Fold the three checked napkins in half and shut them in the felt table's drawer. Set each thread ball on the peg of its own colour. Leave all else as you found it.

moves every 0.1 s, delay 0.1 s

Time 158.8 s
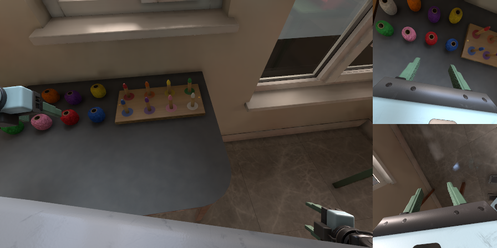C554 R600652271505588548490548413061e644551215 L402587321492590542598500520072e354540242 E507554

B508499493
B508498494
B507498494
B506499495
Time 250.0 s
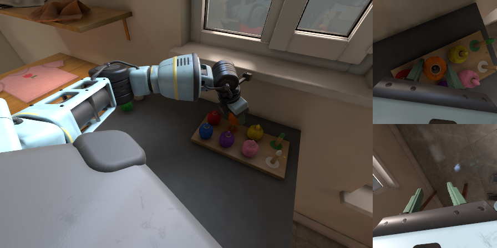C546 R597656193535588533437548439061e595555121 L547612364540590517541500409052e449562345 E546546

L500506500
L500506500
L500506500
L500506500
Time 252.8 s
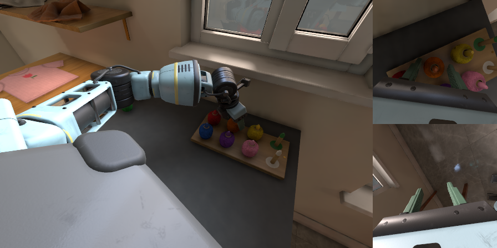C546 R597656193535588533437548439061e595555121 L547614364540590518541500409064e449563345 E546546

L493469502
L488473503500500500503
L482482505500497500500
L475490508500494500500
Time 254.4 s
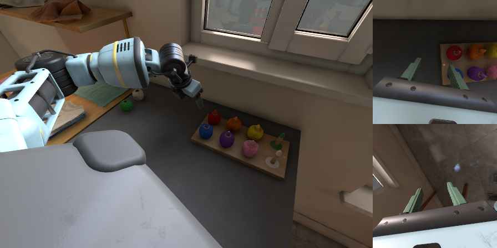C546 R597656193535588533437548439061e595555121 L502602377530590532573500432067e410552340 E546546

L468502510500491500500
L469502510500491501503
L469502509499491501500
L468501509500491500500
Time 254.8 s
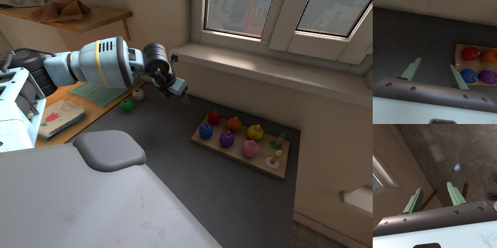C546 R597656193535588533437548439061e595555121 L488603382525590536582500443070e401550335 E546546

L468502509500491500500
L468502509500491500500
L469502510500491500500
L468502509500491500500
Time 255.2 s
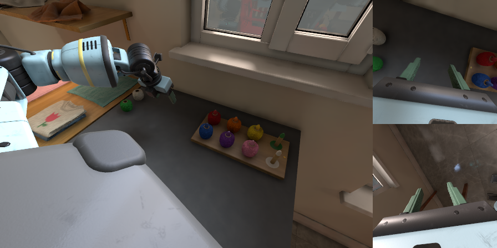C546 R597656193535588533437548439061e595555121 L473603386520590539589500455070e393546330 E546546

L468502509500491500500
L468501509500491500500
L468502509500491500500
L468502509500491501500
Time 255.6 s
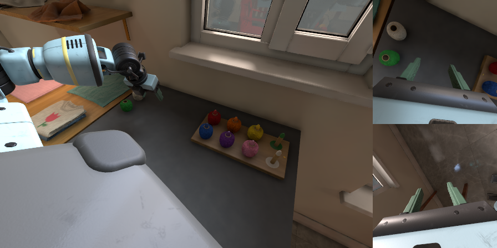C546 R597656193535588533437548439061e595555121 L459604390515590541595499468070e387542325 E546546

L468502509500491501500
L468502509500491500503
L468502509500491500500e490497490
L469503509500491500500
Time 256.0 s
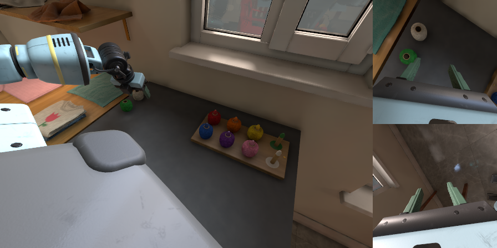C546 R597656193535588533437548439061e595555121 L445605394508590543598500481073e383539321 E546546

L471508508500494500500
L473513507500497500500
L478512507
L483510505
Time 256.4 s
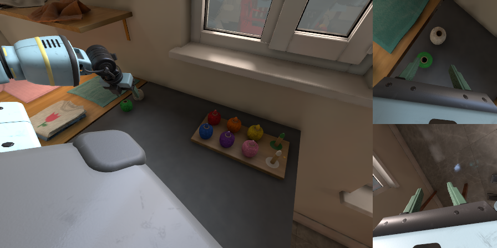C546 R597656193535588533437548439061e595555121 L432609397505590543599500489073e380538318 E546546

L488507503
L493505502
hold
L500501500
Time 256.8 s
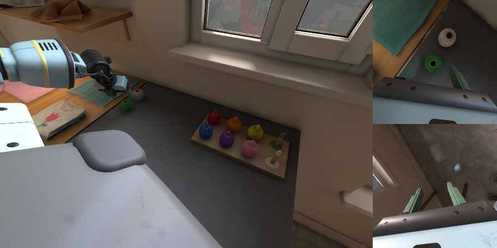C546 R597656193535588533437548439061e595555121 L428612398505590543599500489073e380538318 E546546

hold
hold
L500501500
L500503501500500500497
L500506502
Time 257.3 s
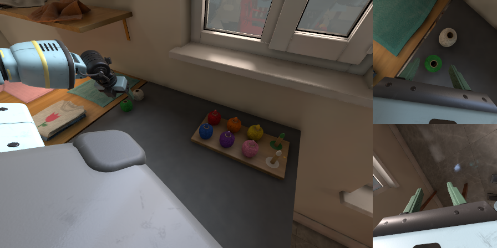C546 R597656193535588533437548439061e595555121 L428613399505590543599500489073e380538318 E546546

L500509502
L500512502500499500500
L500515503
L500517502
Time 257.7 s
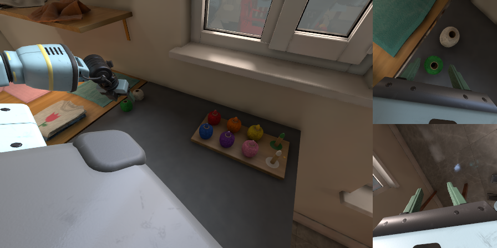C546 R597656193535588533437548439061e595555121 L428618400505590543599500489070e382539320 E546546

L500516501500500501497
L500513501
L500511500
L500507500
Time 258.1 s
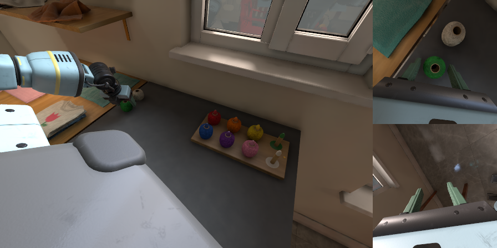C546 R597656193535588533437548439061e595555121 L428624400504590543599500489067e383541322 E546546

L500504500
hold
hold
hold
L500500500500500500497
